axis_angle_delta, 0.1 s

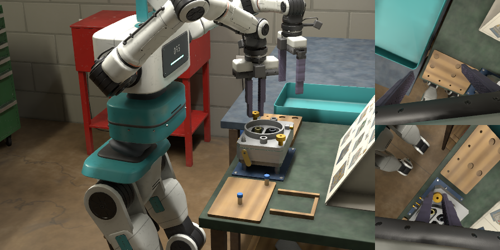R 384 30 127, 0 0 -100, 84 55 0, 23. L 443 260 148, 0 0 -100, 59 -81 0, 128. Base. Camera 826 -1628 794, -34 86 -38, 93 36 -4

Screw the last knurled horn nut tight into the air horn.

right position: 0.0 0.0 0.1; rotation: 0.00 0.00 -1.00 19.0; gripper: 3.3
left position: 0.0 0.0 0.0; rotation: -0.69 -0.72 0.09 0.1
base: 0.0 0.0 0.0
